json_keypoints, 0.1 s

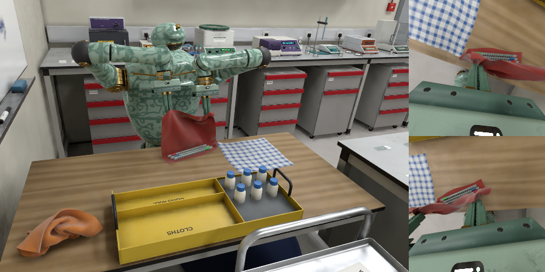R 468 -58 1007, 30 4 -95, 13 -99 0, 2. L 436 123 969, 30 3 -95, 15 -99 1, 2. Base. Camera 1590 -311 1462, -84 31 -44, 32 94 5
{"right": {"points": [431.5, -62.6, 1121.6, 466.5, -46.9, 1007.4, 469.3, -68.6, 1007.3]}, "left": {"points": [400.2, 118.6, 1083.2, 437.5, 111.8, 968.8, 434.2, 133.8, 968.6]}, "base": [0.0, 0.0, 0.000]}

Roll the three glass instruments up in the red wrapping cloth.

{"right": {"points": [439.4, -62.2, 1120.7, 473.6, -45.4, 1006.4, 476.8, -68.2, 1006.3]}, "left": {"points": [408.0, 120.0, 1081.9, 443.2, 112.4, 966.9, 439.8, 135.2, 966.6]}}
